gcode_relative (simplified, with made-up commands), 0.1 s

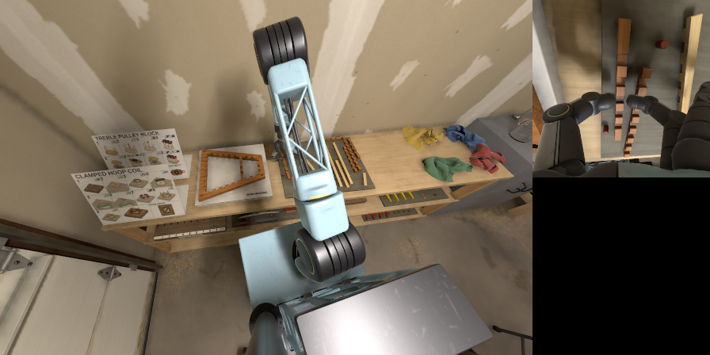R 653 -120 47, -1 -10 -99, -10 -99 10, 16, tips 0 -21 158, 30 125 157, 0 18 160, -30 124 157. Base. Head -16 57. Camera 7 184 929, 52 -15 -84, -27 -96 0

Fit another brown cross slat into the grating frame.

G91 G1 X0.4 Y-0.3 Z-4.7 A0.0 B0.0 C0.0 S16.0
